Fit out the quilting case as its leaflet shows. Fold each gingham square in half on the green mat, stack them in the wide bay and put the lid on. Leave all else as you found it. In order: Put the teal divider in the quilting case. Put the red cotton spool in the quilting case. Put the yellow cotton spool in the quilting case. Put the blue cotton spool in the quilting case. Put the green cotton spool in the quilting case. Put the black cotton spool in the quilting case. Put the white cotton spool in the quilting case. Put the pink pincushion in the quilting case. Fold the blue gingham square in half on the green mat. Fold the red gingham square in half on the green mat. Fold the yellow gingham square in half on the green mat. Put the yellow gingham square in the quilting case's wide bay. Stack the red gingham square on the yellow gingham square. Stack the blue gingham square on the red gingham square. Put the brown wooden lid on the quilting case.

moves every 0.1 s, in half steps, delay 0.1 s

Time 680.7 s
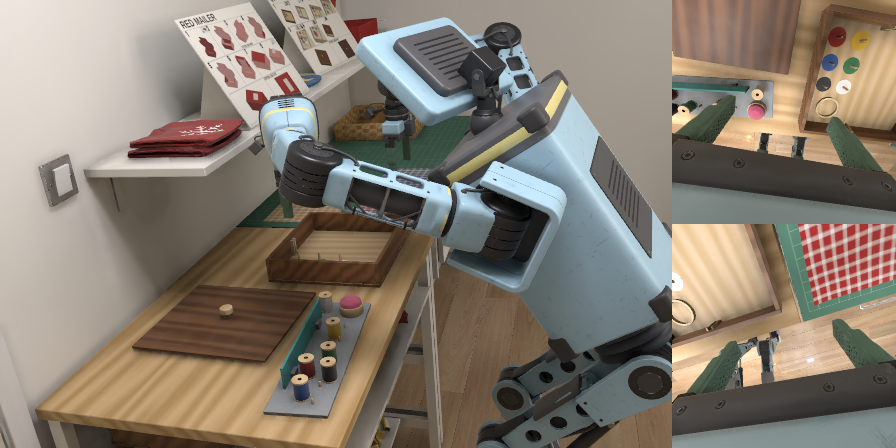C522 R529641685500600500541500591110e602572705 L466632602500600500540500592110e479590527

hold
E509498
E533494
E565487
E598481
E622476
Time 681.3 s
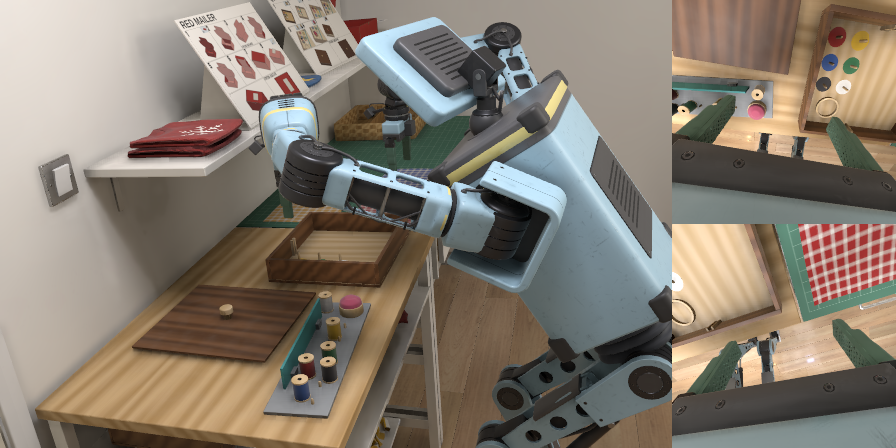C522 R529641685500600500541500591110e602572705 L466632602500600500540500592110e479589527

E634474
E630475
E612479
E581485
hold
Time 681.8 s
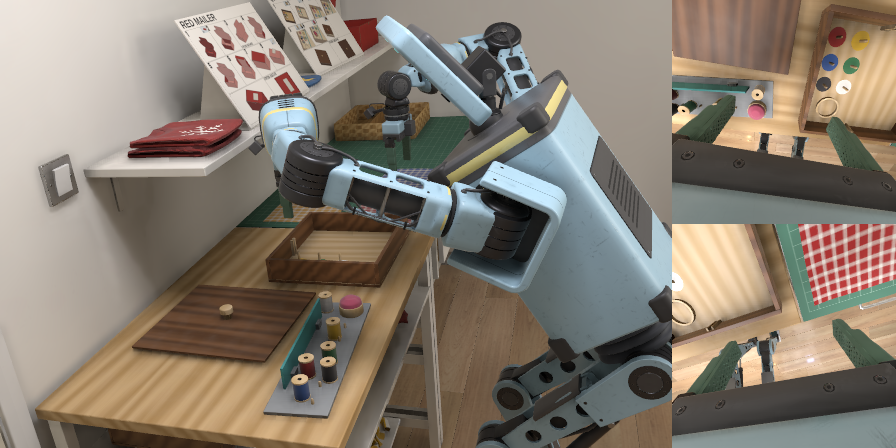C522 R529641685501600500541500591110e602572705 L466632602500600500540500592110e479590527

hold
hold
hold
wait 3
E495495
E474477
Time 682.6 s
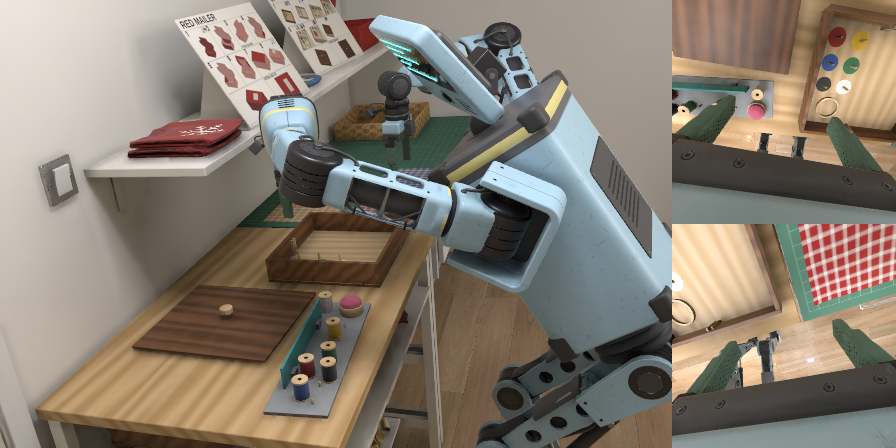C522 R529641685501600500541500591110e602572705 L466632602500600500540500592110e479590527

E442450
E409422
E386402
E379396
E390405
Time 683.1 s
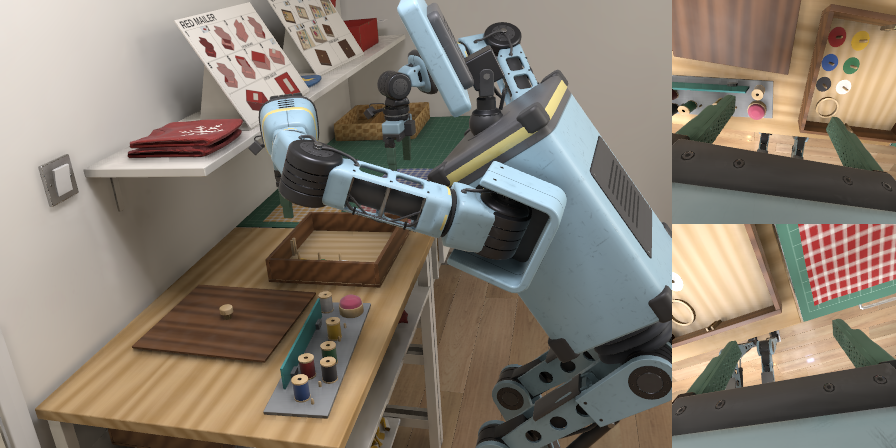C522 R529641685501600500541500591110e602572705 L466632602500600500540500592110e479590527

E418429
hold
hold
hold
hold
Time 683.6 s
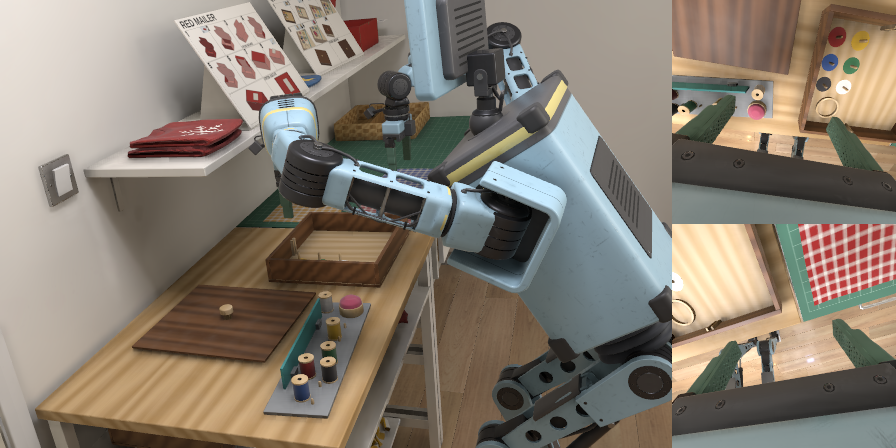C522 R529641685501600500541500591110e602572705 L466632602500600500540500592110e479590527

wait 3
E495500
E474500
E442500
E409500
E387500
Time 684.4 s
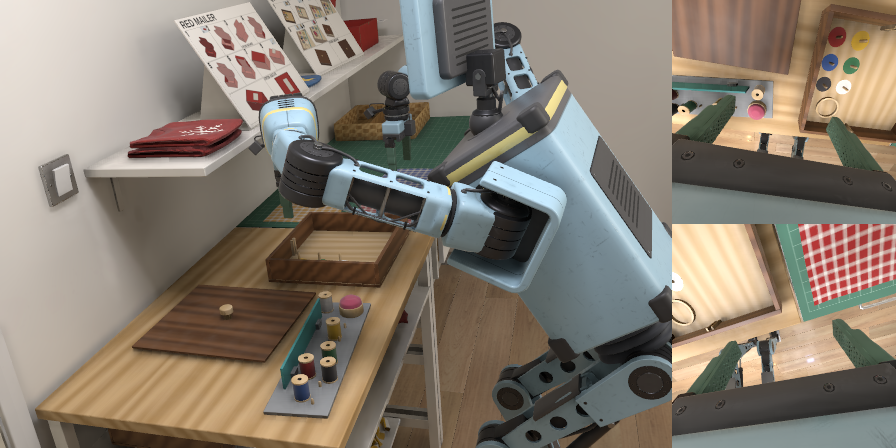C522 R529641685501600500541500591110e602572705 L466632602500600500540500592110e479590527

E381500
E393500
E422500
hold
hold
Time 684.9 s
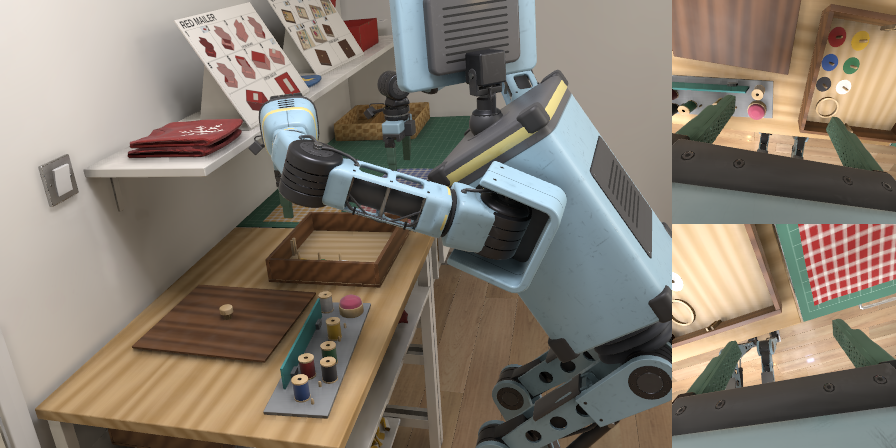C522 R529641685501600500541500591110e602572705 L466632602500600500540500592110e479590527

hold
hold
hold
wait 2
R501482519504500507500
R501462540508500517500
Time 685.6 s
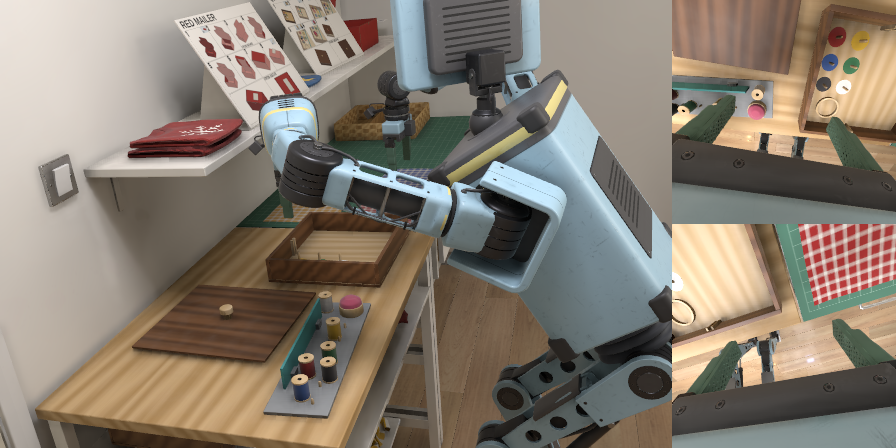C522 R529641686500600500540500591110e602572705 L466632602500600500540500592110e479590527

R502444557510498524500
R503434570513498527500
R502428573515498529500
R502426573514498531500
R502426573514500531500
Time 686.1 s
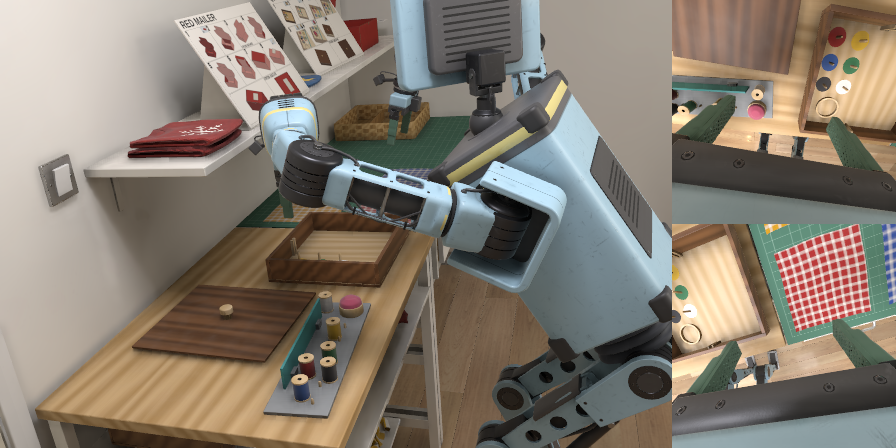C522 R530624703476596511539500592110e617577707 L466632602500600500540500592110e479590527

R503426576515500529500
R504426574515498529500
R502426573515498529500
R502424573515500529500
R504424574514500531500
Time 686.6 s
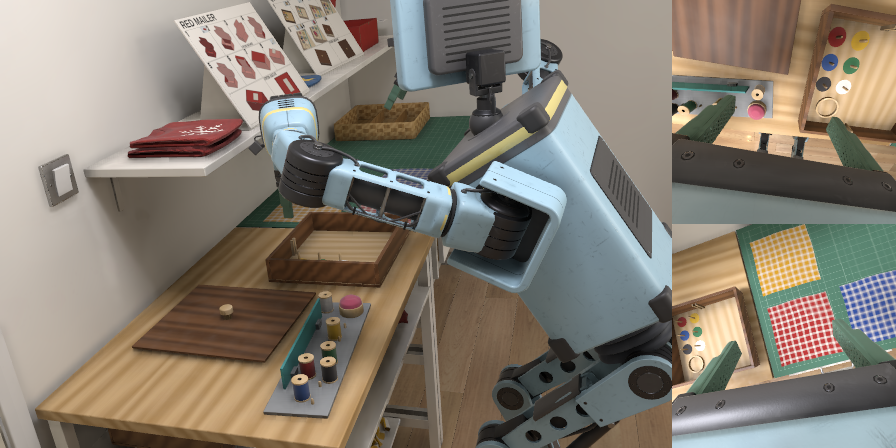C522 R530604723450584522538499593110e629586709 L466632602500600500540500592110e479590527

R504422572514498531500
R504424572515498529500
R504424572515500529500
R504422572514500531500
R504420572514498531500
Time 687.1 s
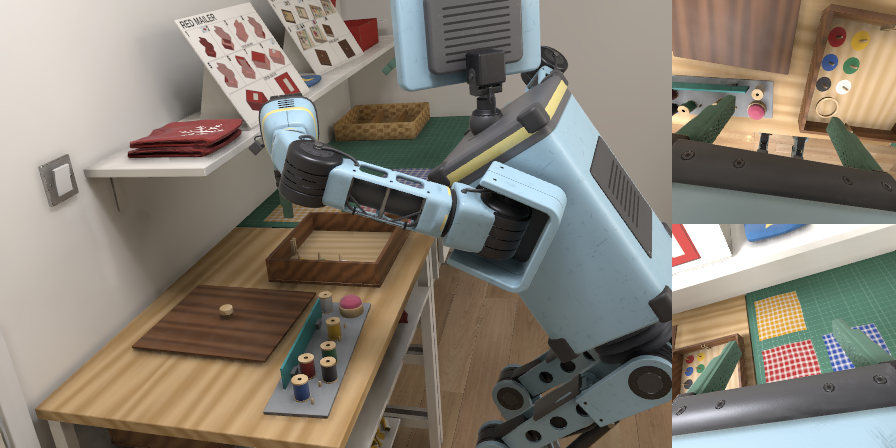C522 R531582743428563530537498593110e632591711 L466632602500600500540500592110e479590527

R504422572515498529500
R507422571515500529500
R507422571514500531500
R507422571514498531500
R507426569513498529500
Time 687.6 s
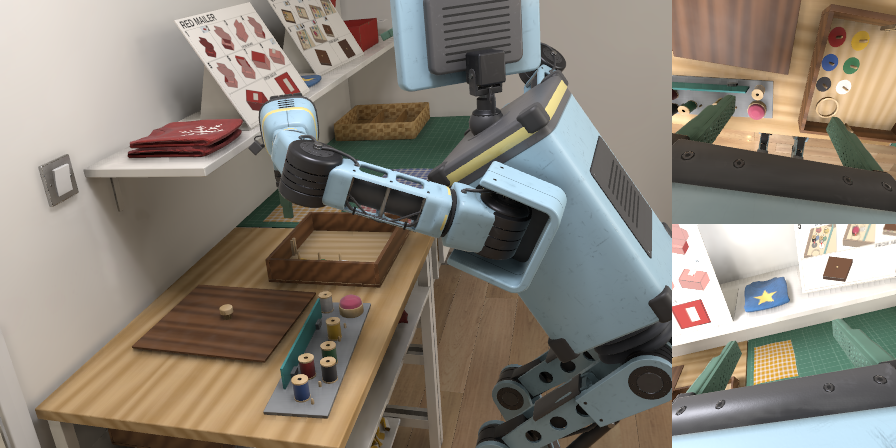C522 R533561763414536535536496593110e631590711 L466632602500600500540500592110e479590527

R505438555512500524500
R503454540509500519500
R502476521
hold
hold
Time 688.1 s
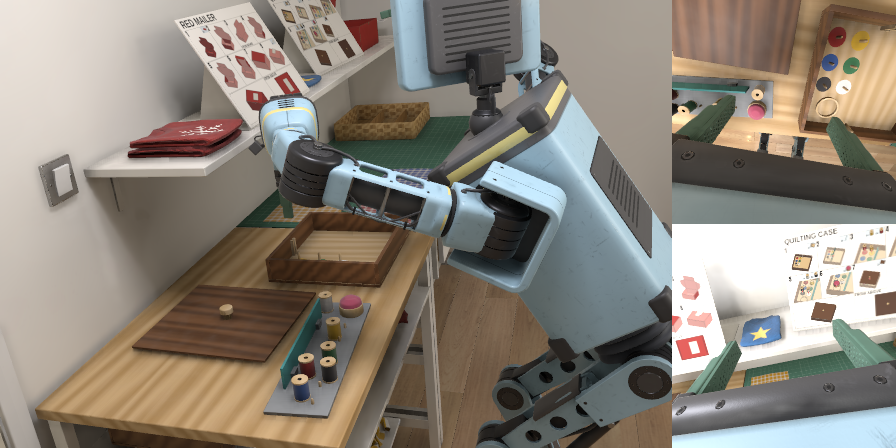C522 R534549774409519536536495593110e626587710 L466632602500600500540501592110e479590527

hold
E502501
E516512
E542532
E575557
E606580
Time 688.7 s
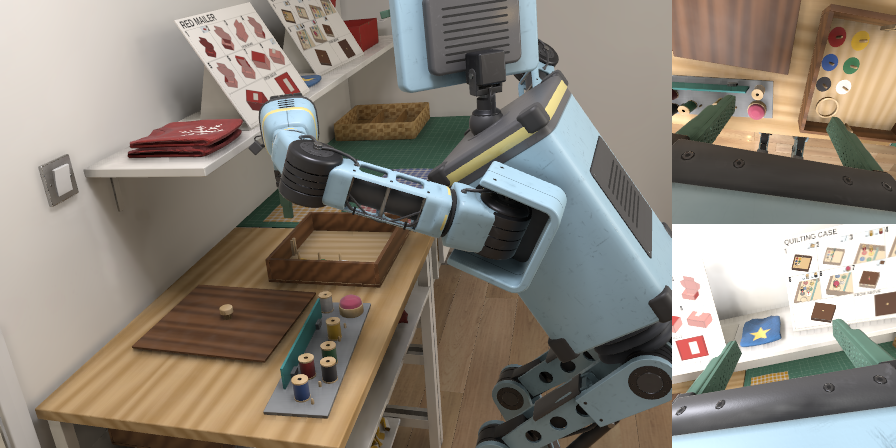C522 R534549774409519537536495593110e626587710 L466632602500600500540500592110e479590527

E630598
E643608
E643608
E630598
E607580
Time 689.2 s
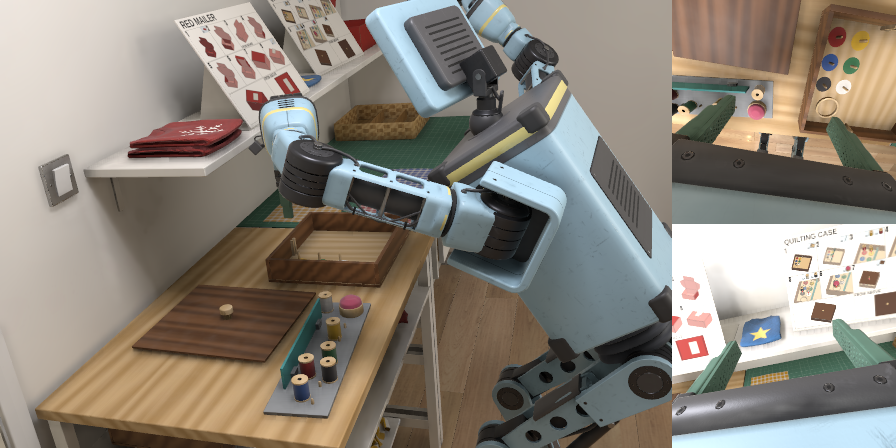C522 R534549774409519537536495593110e626587710 L466632602500600500540500592110e479590527

E574556
hold
hold
hold
hold
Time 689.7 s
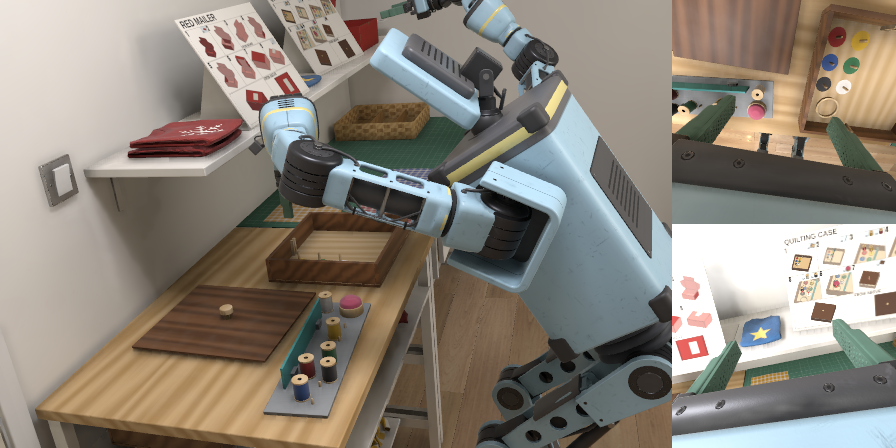C522 R534549774409519537536495593110e626587710 L466632602500600500540500592110e479590527

hold
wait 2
R494516485501492496500 L501502492500492500500
R487534468503484491500 L499504484500482500493
R480550451504478489500 L500504478500472500500
R478558441506474485500 L500506474500468500490
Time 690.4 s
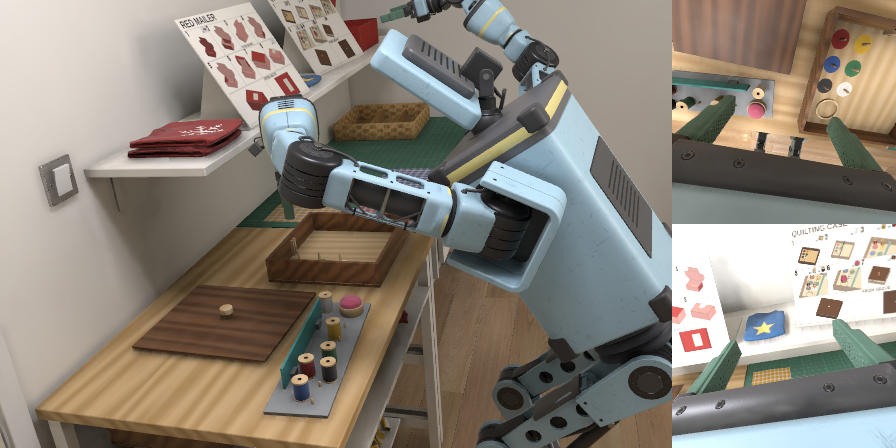C522 R533552771408521532531493595110e627589711 L466633600500600500534501594109e479590525

R478564437507472483500 L501506471500466500500
R478564437505470483500 L499506472500464500496
R478564437505470483500 L500506474500464500500
R478564437505470483500 L500506472500466500495
R478566439505470483500 L501506471500466500500e504494473
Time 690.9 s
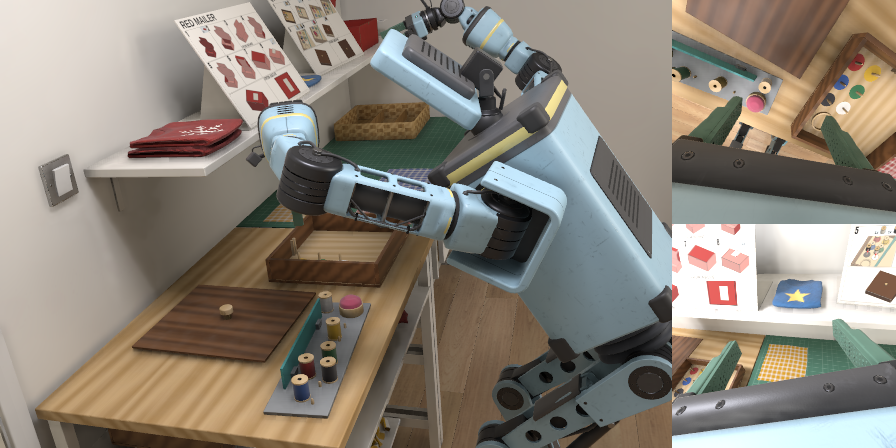C522 R527569754406534509504485599110e629596713 L466634593500600500501500600095e479590517

R478566439505470483500 L501506471500466500496e505494469
R478564439505470483500 L501506471500466498500e503498471
R480564438505470483500 L500506472500466498496e503500471
R480564436505470483500 L499506472500464500500e505498471
R480564438507470483500 L501506471500464500496
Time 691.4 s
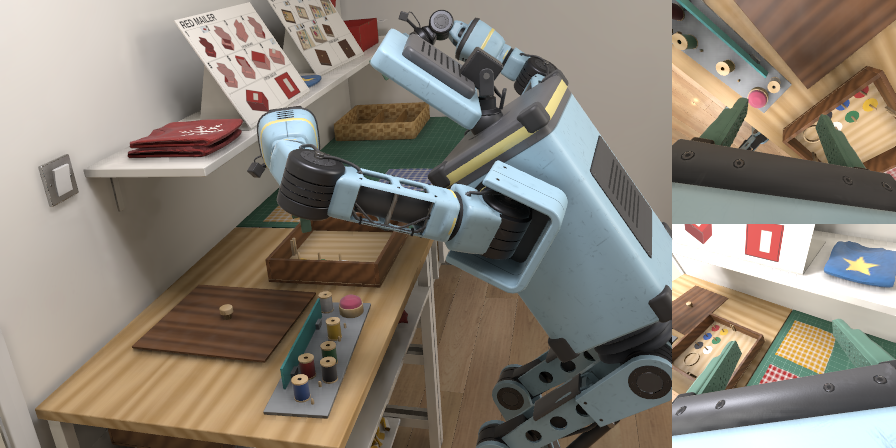C522 R521587737414549485473482595110e628598714 L466636585500600500469501595082e480589509

R482562438507472483500 L501506471500466500500
R482562438505472483500 L499504472500466500496
R482564440506470485500 L499506472500466500500
R482564440506470485500 L499506472500466500496
R482564440505472483500 L500506474500466500500
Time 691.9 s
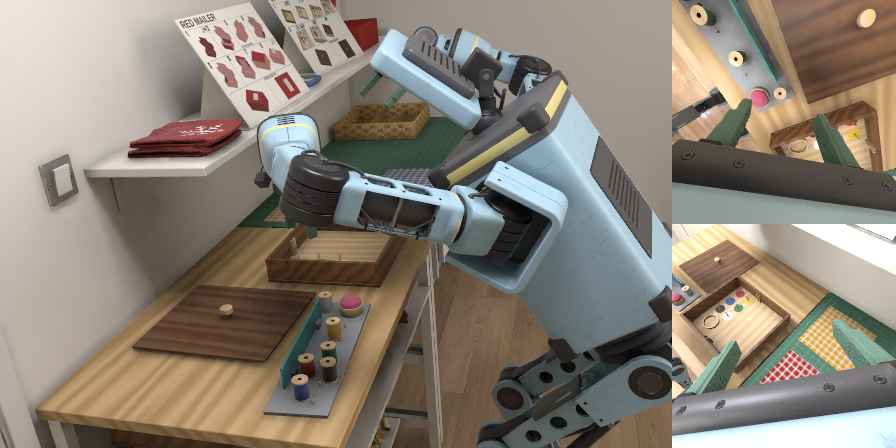C522 R516604720429562467446482582110e623597715 L466638577500600500440500580074e481589502

R482564440505472483500 L501506471500466500495
R482564440505470483500 L501506471500466500500
R483562442505470483500 L499506472500464500496e510498474
R483560442505470483500 L500506474500464500500
R485562442508472485500 L501506471500466498496
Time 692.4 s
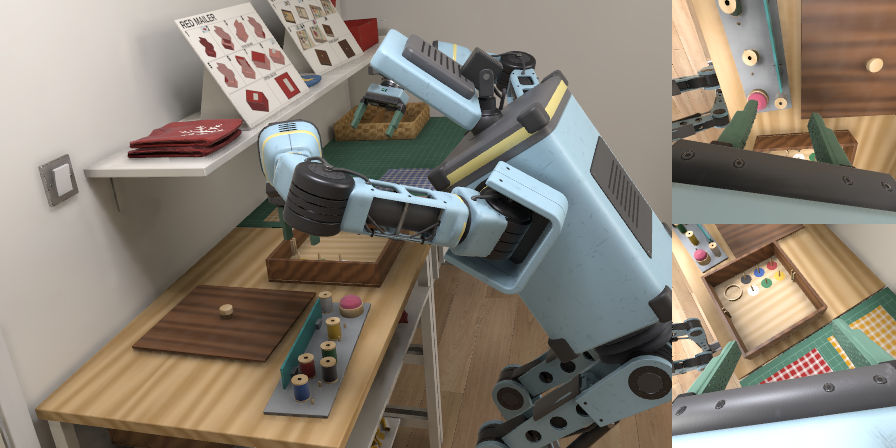C522 R511622703451574453423489563110e613592715 L466639569500600500417500556061e483590494

R485562442508472485500 L501506471500466498500
R485560446506472485500 L499506472500466500500
R487548456504476487500 L500506478500474500500
R491534469502484489500 L499504484500482500500
R495518485501492496500 L501500492500490500500
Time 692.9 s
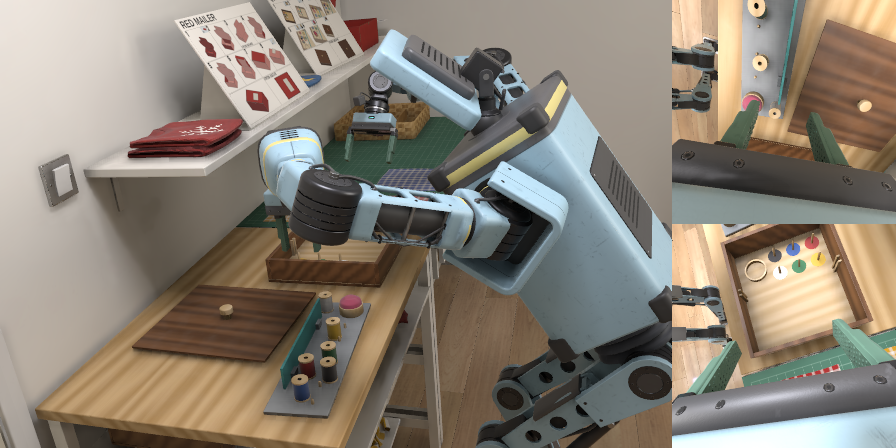C522 R507638688476582448408498540110e597589713 L467641562500600500404500528057e485591487

L502500498500496500497
R502500500500500500500
hold
hold
hold
L496520488
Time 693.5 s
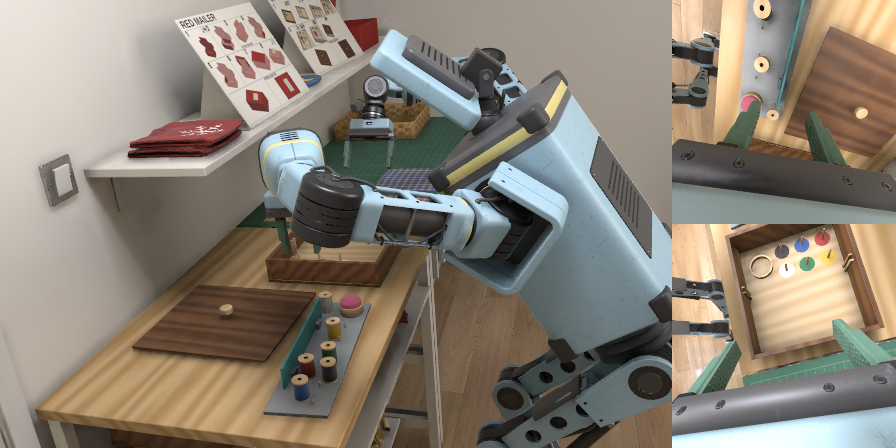C522 R507640686480583448407500537110e595588712 L467641561500600500403500523054e486592486

L492542473500502500493
L489564459
L488576451500500500495
L486580450
L486576452500500500497
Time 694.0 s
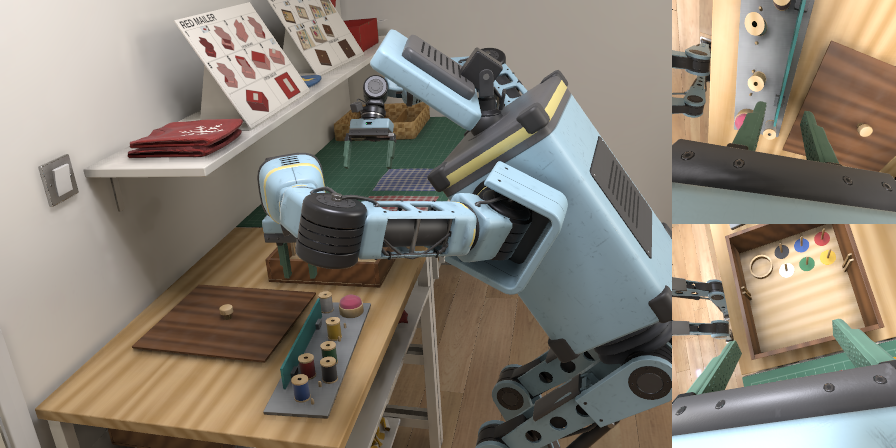C522 R507640686479583448407500537110e595588712 L465654553500600500403500524043e487599479

L489564459
L493548471
L496534486e506510487
L497528496e501502496
L500532500
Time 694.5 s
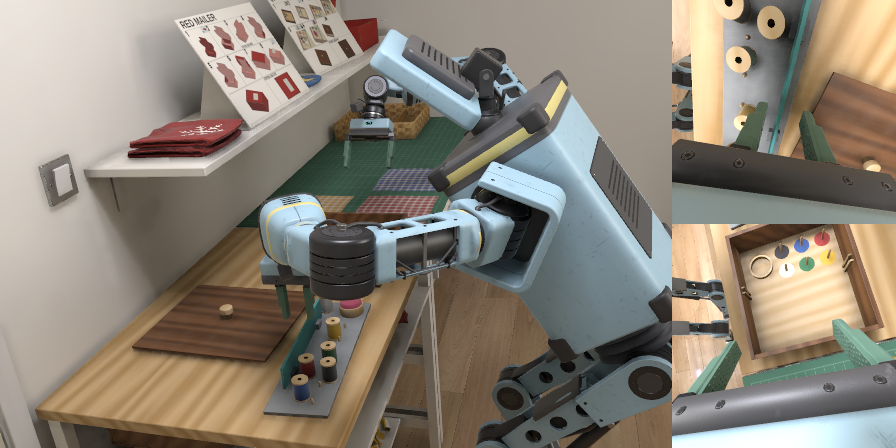C522 R507640686479583448407500537110e595588713 L462670543500600500403500524040e490607472

L500540500
L500542500
L500542500
L500534502
L500524500
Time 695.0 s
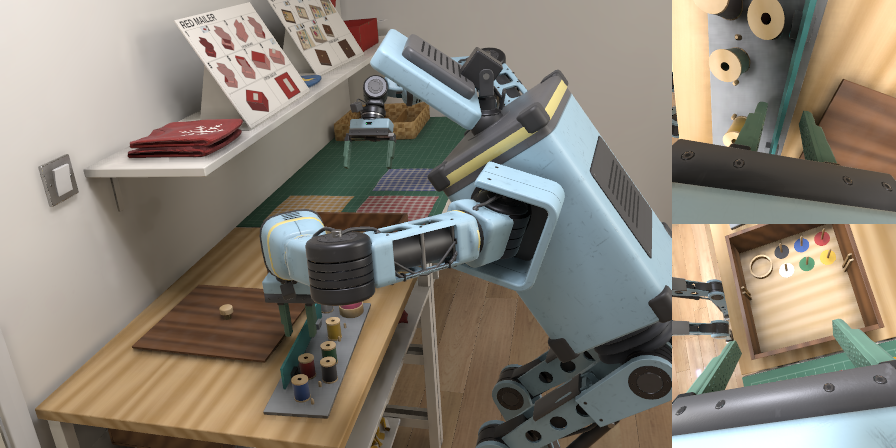C522 R507640686479583448407500537110e595588712 L462680543500600500403500524040e489610473

L500512500
hold
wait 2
L502498500
L504500499500500500460
hold
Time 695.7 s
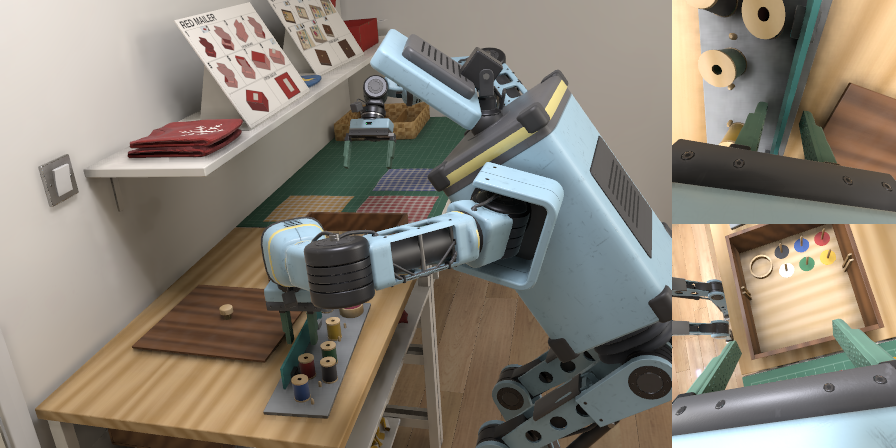C522 R507640686479583448407500537110e595588712 L462683543500600500403500524040e488612473

hold
hold
hold
hold
hold
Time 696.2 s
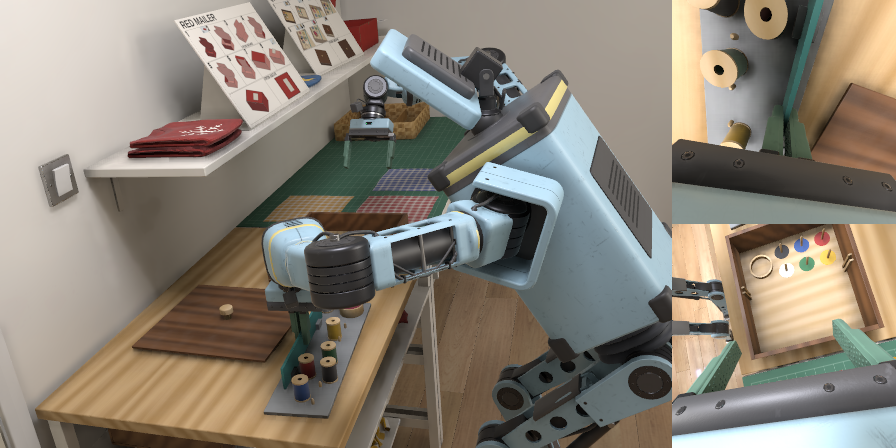C522 R507640686479583448407500537110e595588712 L463684543500600500403500524004e489612473

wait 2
Le499510496
Re500500500 Le501522496
L500500500e501526496
Le501526496
L500498500e503524493
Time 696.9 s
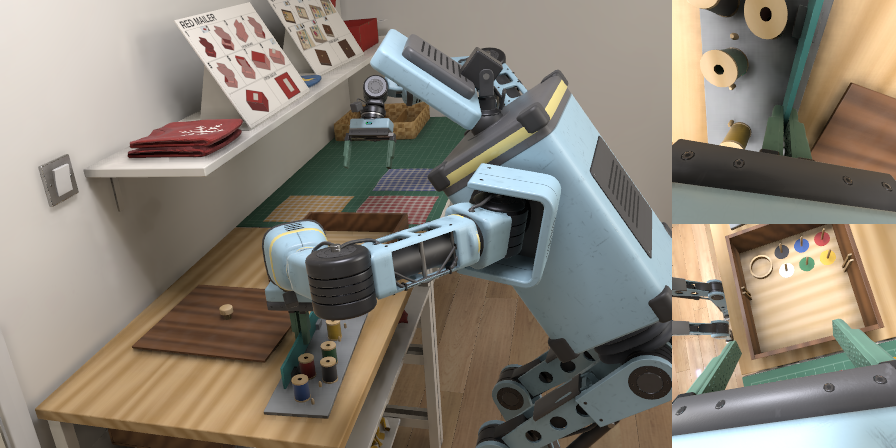C522 R507640686479583448407500537110e595588712 L463684543500600500403500524004e489615472

L500490500
L500482500
L500476500
L500472502
L500458500
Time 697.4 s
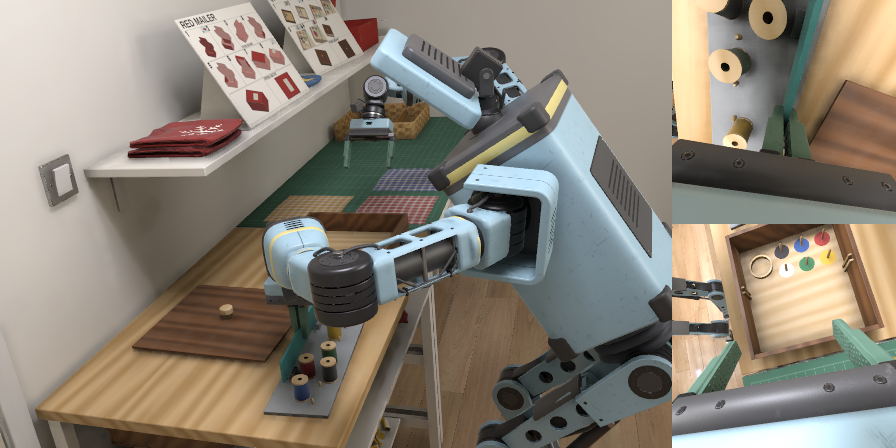C522 R507640686479583448407500537110e595588713 L463679543500600500403500524004e489617471

L500442500
L500432500
L501436504500502500500
L503460522500510500500
L509486541500518500500
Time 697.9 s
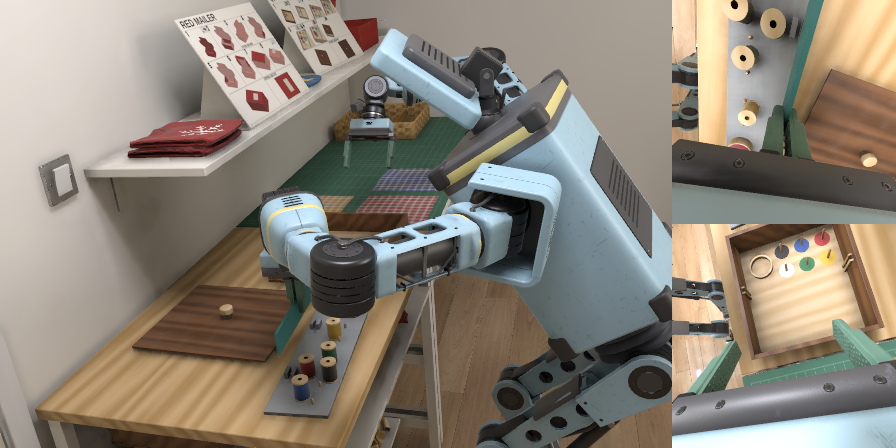C522 R507640686479583448407500537110e595588712 L463664544500600500403500525004e489613471

Re502500500 L512500561500526500500e471488549
L514502577500534500500e465488560
L515500583500536500500e465490570
L515500583500536500500e467494572
L515500581500536500500e471494573
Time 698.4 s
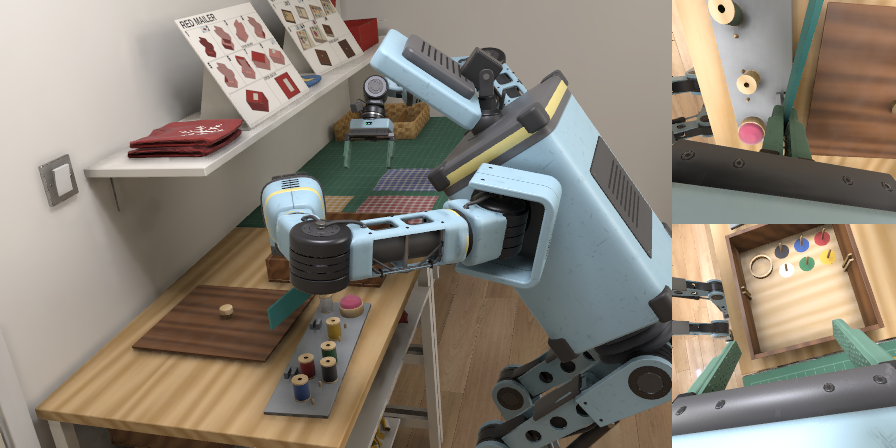C522 R507640686479583448407500537110e595588712 L466663563500600500414501552004e481610486

L517500582502536500500e476494575
L517500582502536502500e480494576
L515500581500534502500
L515500581500534500500
L515500583500536500500
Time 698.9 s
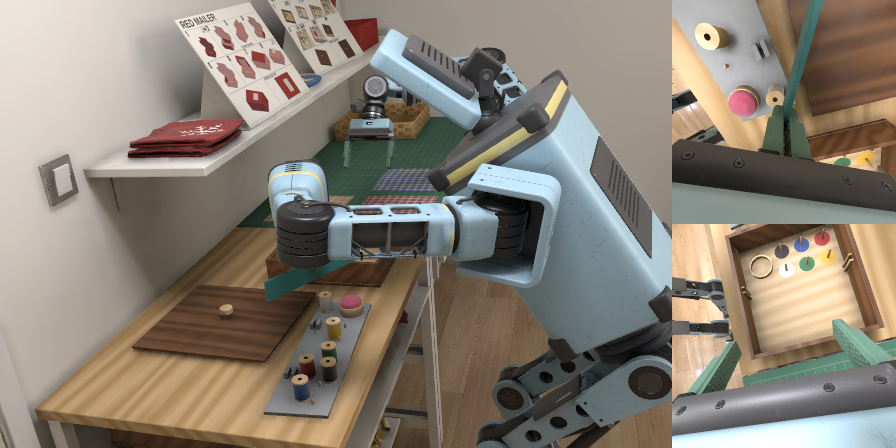C522 R507640686479583448407500537110e595588712 L470663586500600500436500577004e475609506

L515500583502536500500
L515498583502536500500
L515500581500536500500
L515500581500536502500e509498582
L515500581502536502500e513496579
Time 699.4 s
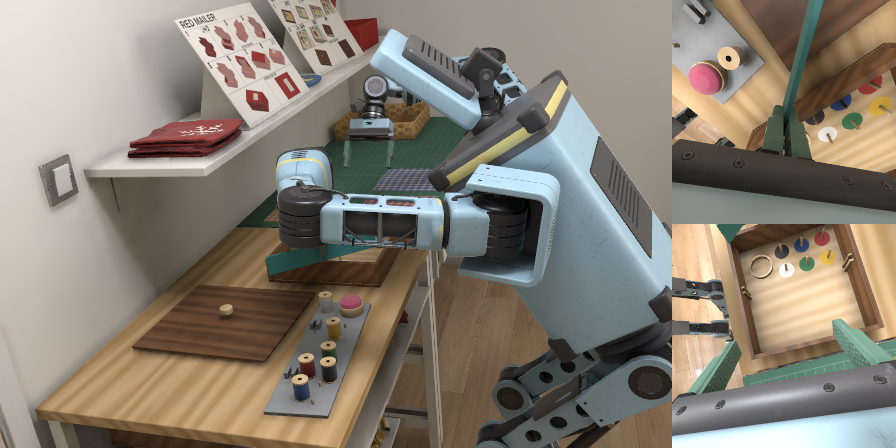C522 R507640686479583448407500537110e595588712 L474664608501600499466501594004e474610529

L515498583502534502500e519498580
Re500498502 L517500580500534500500e523502581
L515498583500536500500
L515506581500536500500
L515498583502536502500
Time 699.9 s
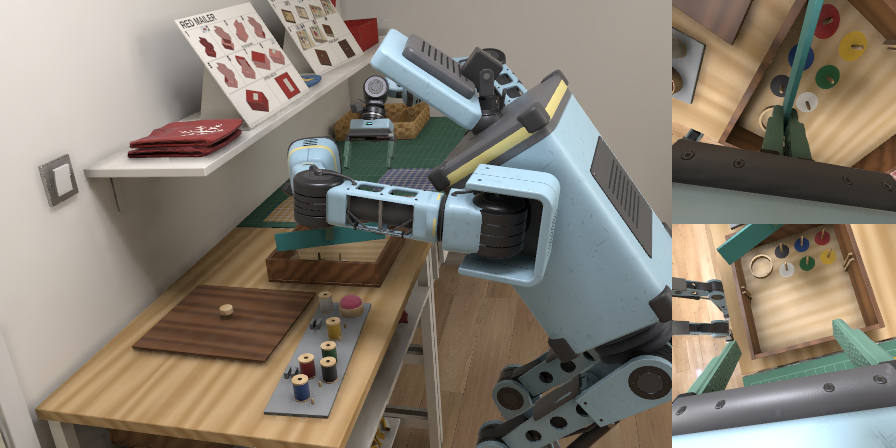C522 R507640686480583448407500537110e595589713 L479664631501600499500501600004e479610552

L517500582502536502500
L515498579502534502500
L510500565500528502500
L508500547500520500500
L504506524500510500500
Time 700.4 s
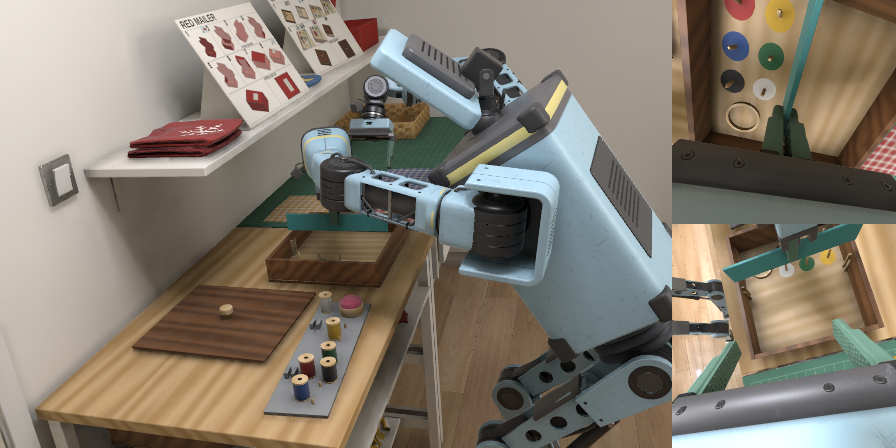C522 R507640686479583448407500537110e595589713 L482664651500600500529500596004e492611573

L501512506
L498514500
L498512500
L500508500
hold
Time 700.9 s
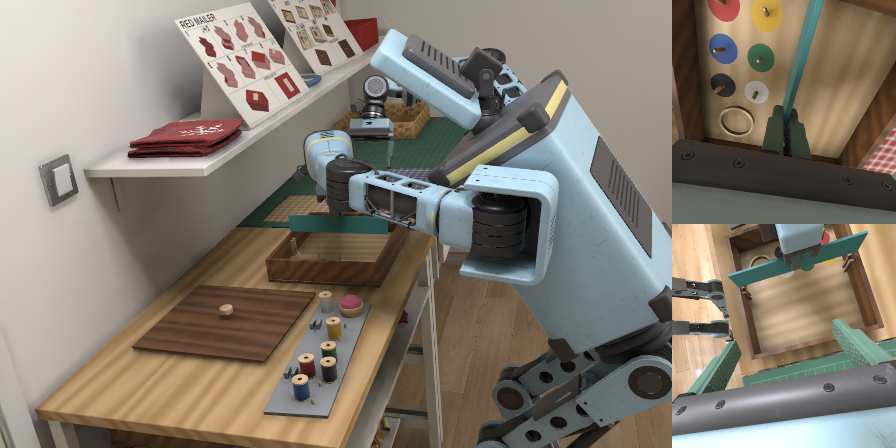C522 R507640686479583448407500537110e595589713 L483666653500600500532500595004e495613577

hold
L500504498
L500510498
L500512498
L502510498500498500500
hold
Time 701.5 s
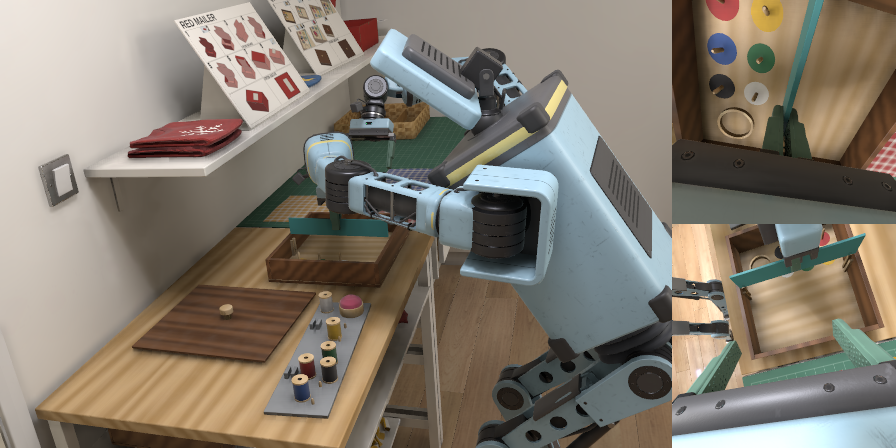C522 R507640686479583448407500537110e595589713 L482668652500600500532500595004e494614576

hold
hold
L498500498
L498502498
L498506500
L500510500
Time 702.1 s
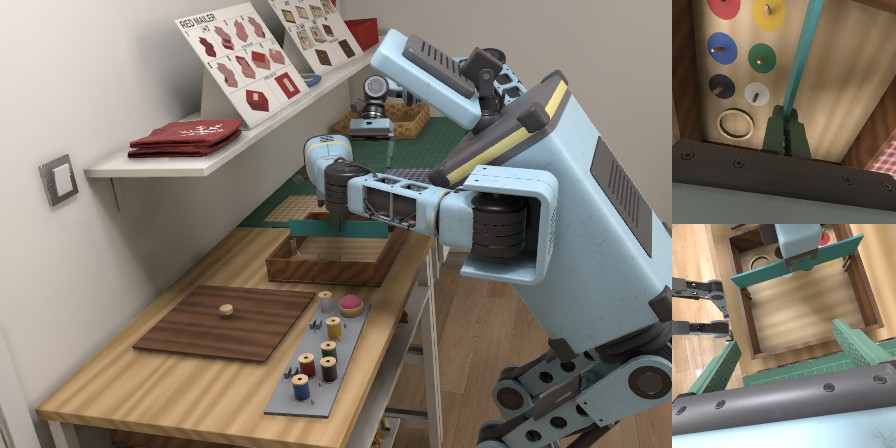C522 R507640686479583448407500537110e595589713 L482669652500600500531500595004e493615576

L500512500
L500512500
L500512500
L500512500
L500512500
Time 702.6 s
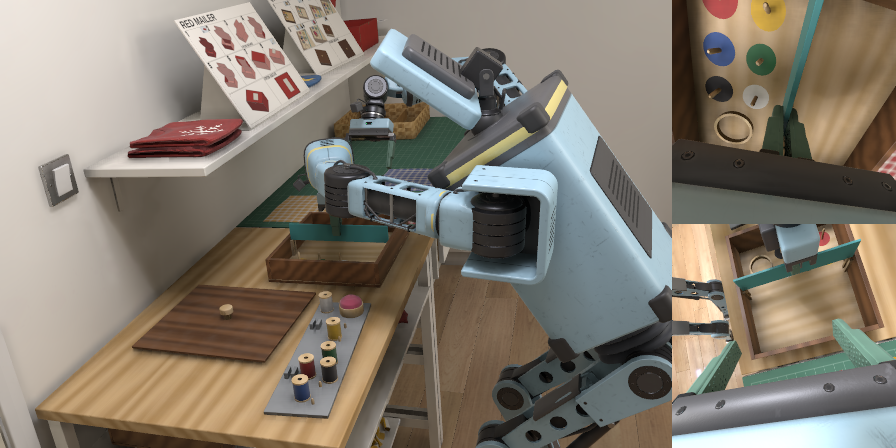C522 R507640686479583448407500537110e595589713 L482672652500600500531500595004e493616576

L500512500500500500500
hold
hold
L500500498
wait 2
L500508500
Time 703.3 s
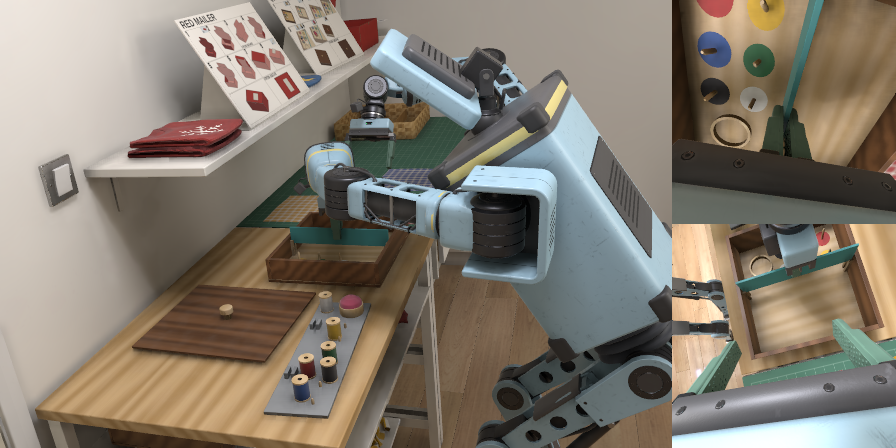C522 R507640686479583448407500537110e595589713 L482674652500600500531500595004e493617575

L500518500
L500522498
L500522498
L500522498
L498522498
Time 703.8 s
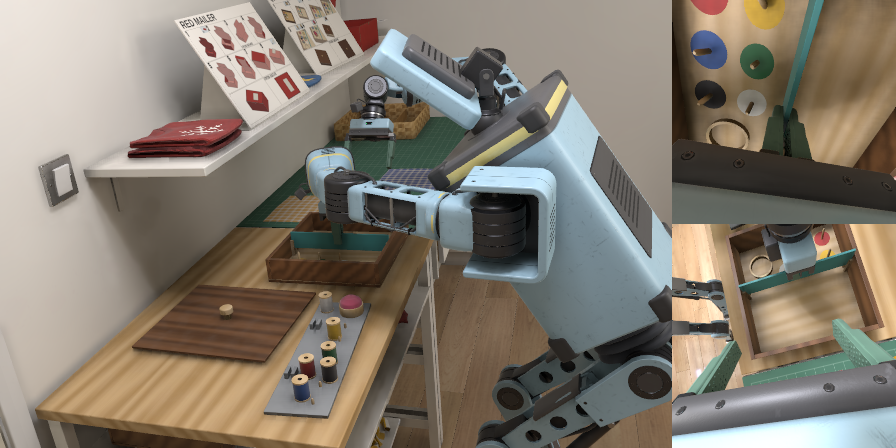C522 R507640686479583448407500537110e595589713 L483679652500600500531500595004e493620575

L498516498
L498510498
L500508498
L500508498
L498508498
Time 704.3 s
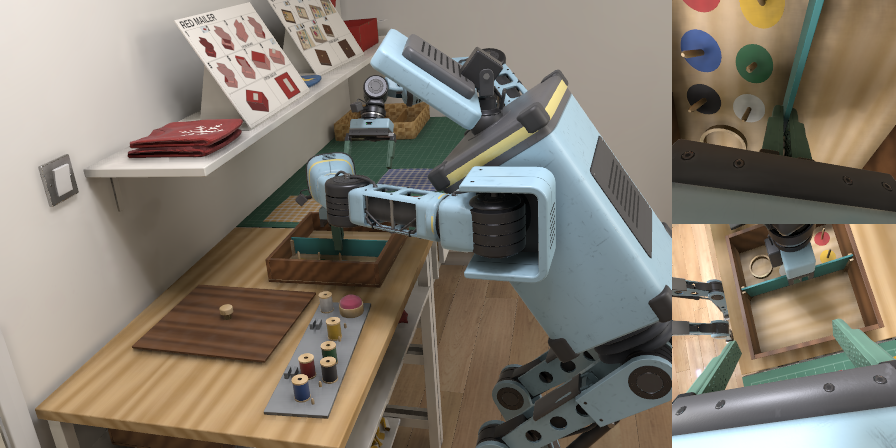C522 R507640686479583448407500537110e595589713 L483682652500600500531500595004e493622576

L498506498
L498506498
hold
hold
L498504498500500502516
hold
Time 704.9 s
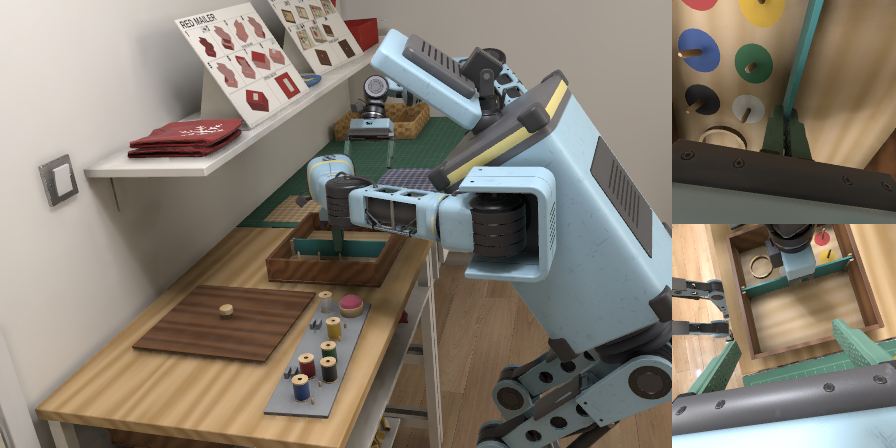C522 R507640686479583448407500537110e595589713 L483683652501600500531500595004e494622576

L500500500
L500496502
L500496502
L500492500
L500470498
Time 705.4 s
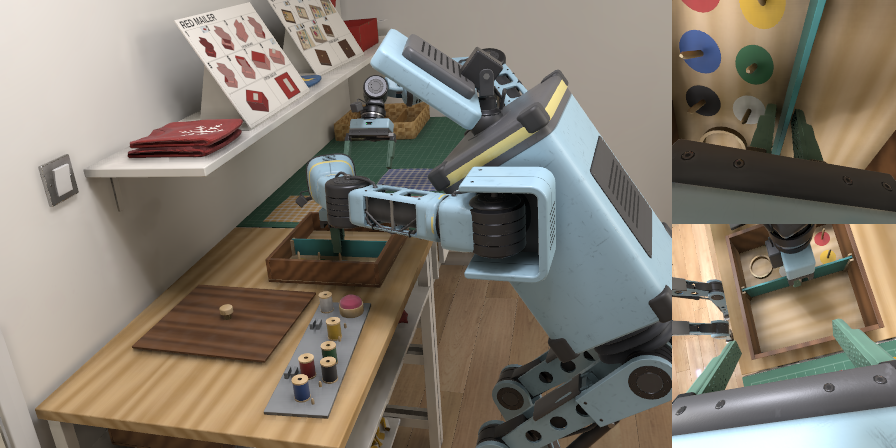C522 R507640686479583448407500537110e595589713 L482683652500600500531500595020e493622576

L499448496
L499438496
L497440496
L497462496
hold
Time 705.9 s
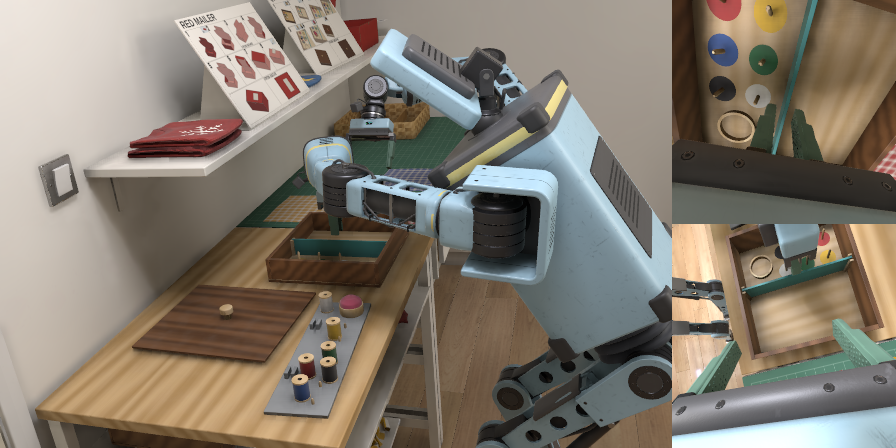C522 R507640686479583448407500537110e595589713 L482669651500600500531500595020e493615575

L500500500
hold
L501500494500500500505
L496496462500498500500
L492492428500494500505
L490492411500492498500
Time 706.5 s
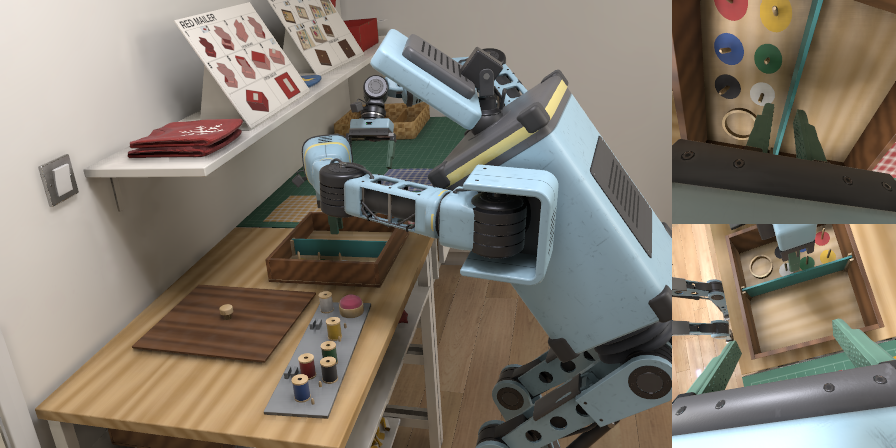C522 R507640686479583448407500537110e595589713 L482668648500600500531500595025e490614571

L492492410500492498506
L492492410500492500500
L494490410498492500505
L492490410498492498500
L492490410500492498505
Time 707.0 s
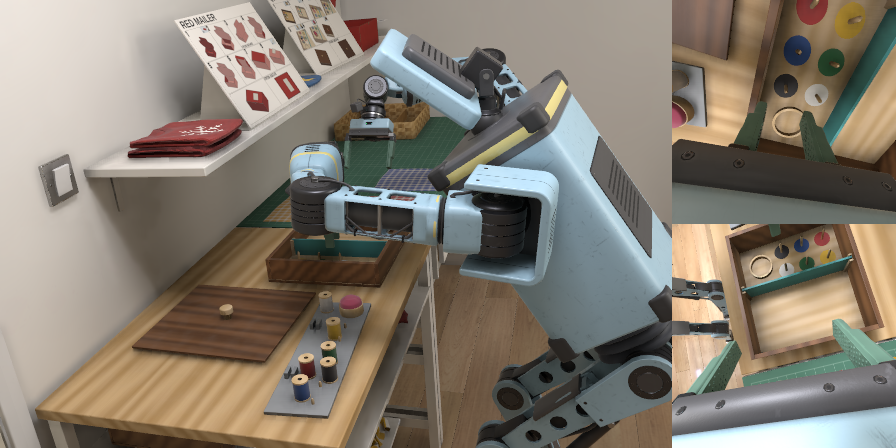C522 R507640686479583448407500537110e595589713 L480666624499600500523500597041e477612546

L492492410500492498500
L492492414500492500500
L492496426498494500500
L492502436498494498500
L489506429500494498500
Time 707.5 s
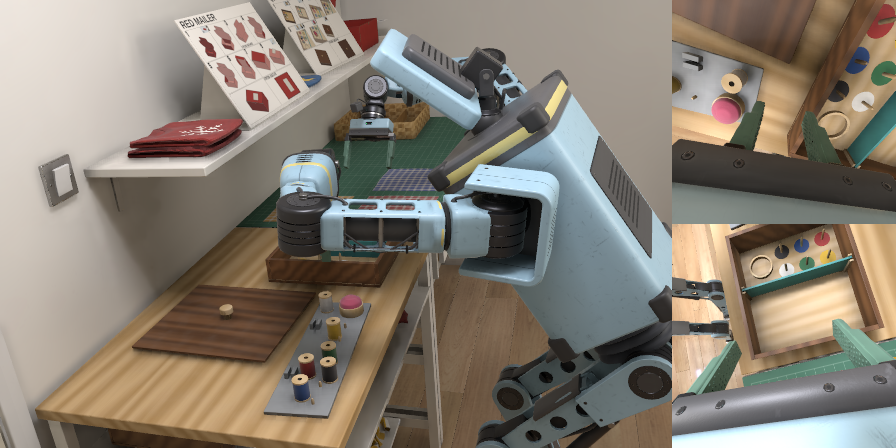C522 R507640686479583448407500537110e595589713 L477664600499600501516500599046e473612523

L486508415500492500500
L485508407500492500500
L487508407498492500500
L485508409498492500500
L485508409500492498500
